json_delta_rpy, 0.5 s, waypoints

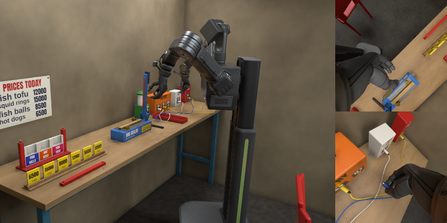R 210 -671 163, 24 32 -92, -39 -83 -39, 7, tips 12 29 104, 19 49 105, 4 48 105, -8 36 47, -19 36 43. L 412 104 302, 71 -34 -61, 45 -45 77, 26, tips 12 -20 105, 20 -59 105, 5 -58 105, -9 -34 56, -18 -33 50. Base. Camera 342 1667 627, -1 -97 -26, -100 0 4

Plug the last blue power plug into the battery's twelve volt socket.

{"right": {"position": {"x": 11.7, "y": 6.5, "z": -105.0}, "rotation": {"roll": 1.5, "pitch": -1.2, "yaw": -6.5}, "grip": 0.00, "thumb": {"thumb_x": 2.0, "thumb_y": 21.8, "thumb_z": -9.7}, "index": {"index_x": -1.5, "index_y": -11.8, "index_z": -4.8}, "middle": {"middle_x": 0.0, "middle_y": -10.2, "middle_z": -5.2}, "ring": {"ring_x": -0.1, "ring_y": 0.1, "ring_z": -0.2}, "little": {"little_x": 0.3, "little_y": 0.0, "little_z": 0.0}}, "left": {"position": {"x": 0.0, "y": 0.1, "z": 0.0}, "rotation": {"roll": -0.1, "pitch": 0.0, "yaw": 0.0}, "thumb": {"thumb_x": 0.1, "thumb_y": 0.1, "thumb_z": 0.0}, "index": {"index_x": 0.0, "index_y": 0.2, "index_z": 0.0}, "ring": {"ring_x": 0.0, "ring_y": 0.0, "ring_z": 0.1}, "little": {"little_x": 0.6, "little_y": -0.1, "little_z": -0.7}}}
